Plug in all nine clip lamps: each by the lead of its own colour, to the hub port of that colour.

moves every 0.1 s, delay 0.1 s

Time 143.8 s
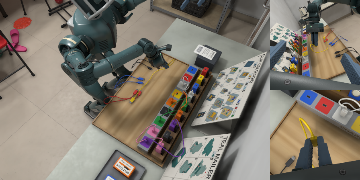C558 R547740446562578508512501401012e451695398 L571696508442520421444561556110e544716586

R553491496499529482500
R554493483497529482500e534491536
R553496473495527483500e535500535
R550498468493525485500e535510532
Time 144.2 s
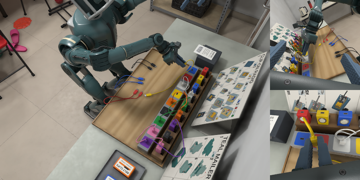C558 R571738441576560476469501405012e466692414 L571696508442520421444561556110e543716586

R541502469494520488500e531515528
R531505475495515491500
R521506482496508495500
R512505489497503498500
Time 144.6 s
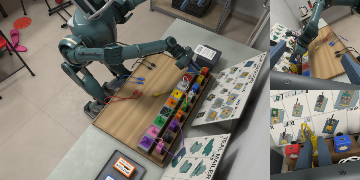C558 R586740431575548455449501414012e477698424 L571696508442520421444561556110e543716586

R505502494
hold
R500500499
hold
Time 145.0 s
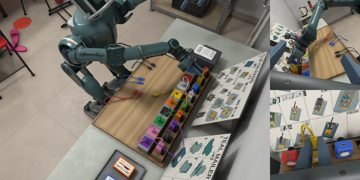C558 R587740430575547454448500415012e478700424 L571696508442520421444561556110e543716586

hold
hold
hold
R500502503500500498500
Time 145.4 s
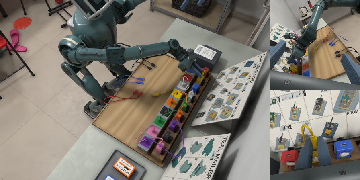C558 R587740429575547454448500415012e478700424 L571696508442520421444561556110e544716586

R501503506500500496500
R501505505500500497500
R501505502
R500506500
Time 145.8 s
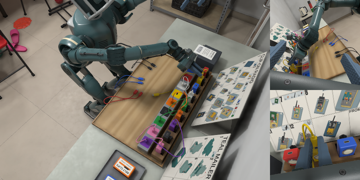C558 R587742431577544454448502415012e479701425 L571696508442520421444561556110e544716586

R500507500
R500513500
R500520500
R500524500500500501500
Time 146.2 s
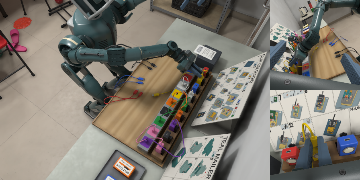C558 R587745431578542454448502415012e479702424 L571696508442520421444561556110e543716586

R500523500
R501517500
R501509500
R500504500
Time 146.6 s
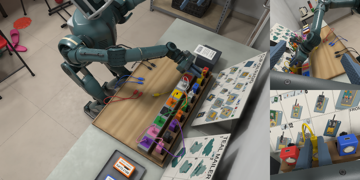C558 R587745431578541453448502415012e480702424 L571696508442520421444561556110e543716586

R500500499
hold
hold
R500500500
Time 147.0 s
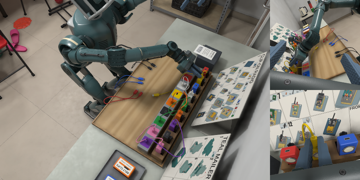C558 R587745431577544454448502415012e479702424 L571696508442520421444561556110e544716586

hold
hold
hold
hold
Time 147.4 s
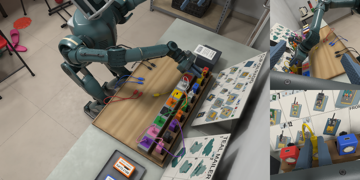C558 R587745431577544454448502415012e479702424 L571696508442520421444561556110e544716586

hold
hold
R500500500500500500513
hold
hold
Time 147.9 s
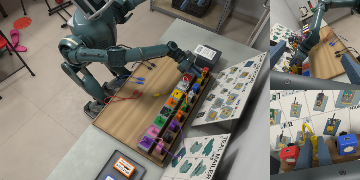C558 R587745431577544454448502415020e479702424 L571696508442520421444561556110e544716586

hold
R498499501
R492496505e496490501
R483491511
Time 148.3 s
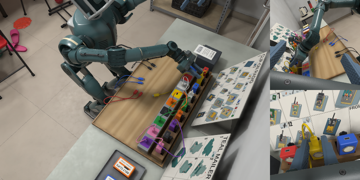C558 R587745431577544454448502415025e479702424 L571696508442520421444561556110e544716586

R470486519
R462482524502499503500
R459479522506495510500
R460478515509491517500
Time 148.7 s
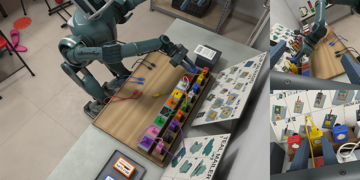C558 R573738440576548456449502414025e470690420 L571696508442520421444561556110e543716586

R465480500511488522500
R469486487511486525500
R470494480511486526500
R469499478510486527500
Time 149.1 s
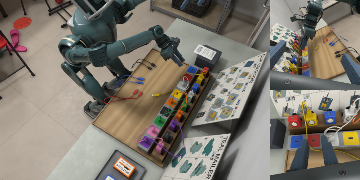C558 R557730438561576478465501406025e459689409 L571696508442520421444561556110e543716586

R468503479508485527500
R468506479506485527500
R468509478504486527500
R469513479503486528500
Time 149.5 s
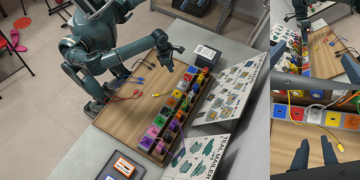C558 R543731428527596497487501401025e458693404 L571696508442520421444561556110e543716586

R471521481501486528500
R475530483499487528500
R480538487498487527500e524515513
R485542491497488524500e523513515
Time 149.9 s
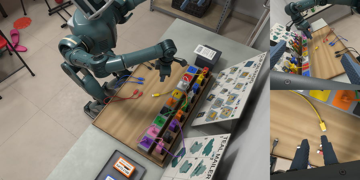C558 R531742420486599499508501400025e467700408 L571696508442520421444561556110e543716586

R492539495497492515500e516513509
R497532498499496507500
R499522499
R500513500
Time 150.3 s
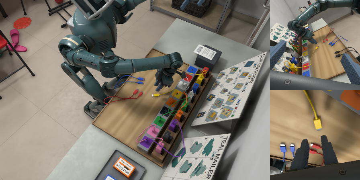C558 R528757418467594494518501402025e471704410 L571696508442520421444561556110e543716586

R500506500
hold
hold
R501503495
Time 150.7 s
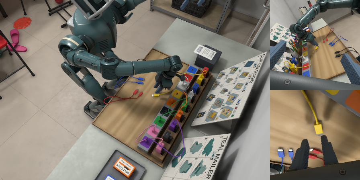C558 R528760418467594494518500402025e472706409 L571696508442520421444561556110e543716586

R503508491499501500500
R502515493
R501519497
R501516498
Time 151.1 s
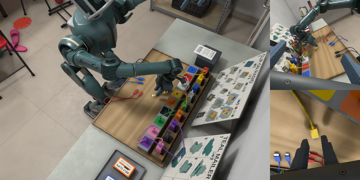C558 R529765415467594494517500402025e472709409 L571696508442520421444561556110e543716586

R500510499
R500505500
R500502500500501500500
hold
